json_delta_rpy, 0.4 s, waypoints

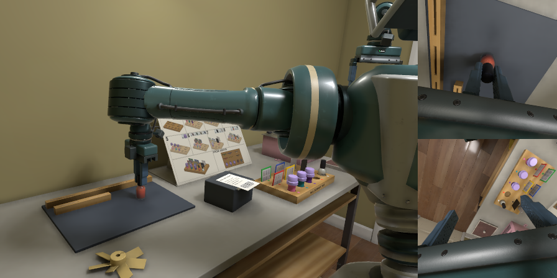R 411 -69 379, 0 0 -100, 0 100 0, 110. L 286 616 68, 1 1 -100, -64 -77 -1, 19. Base. Camera -521 349 414, 97 8 -24, 9 -99 5

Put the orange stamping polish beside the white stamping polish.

{"right": {"position": {"x": -0.2, "y": 0.2, "z": -0.2}}, "left": {"position": {"x": 1.8, "y": -4.4, "z": 15.5}, "grip": 0.13}}
